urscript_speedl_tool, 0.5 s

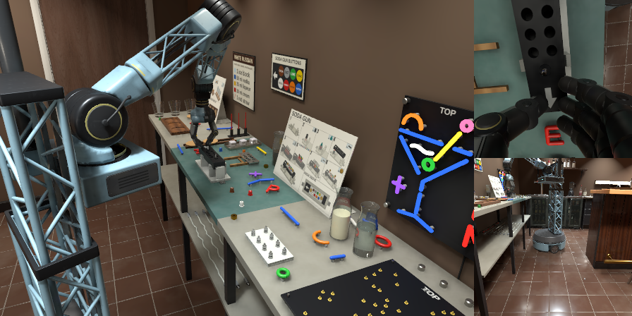R -158 544 1548, 1 100 0, -98 1 -22, 12, tips 0 -19 176, 30 16 178, 0 17 179, -30 17 178. Base. Camera 1554, 0 37 93, 100 0 0

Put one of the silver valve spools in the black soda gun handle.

speedl(in_tool([0.001, 0.000, -0.025, 0.00, 0.00, 0.00]), a=5)
rq_move(235)
set_thumb([0.000, 0.001, -0.002])
set_index([0.000, 0.003, 0.000])
set_middle([0.000, -0.001, -0.002])
set_ring([0.000, 0.000, 0.000])
set_base([0.000, 0.000, 0.000])
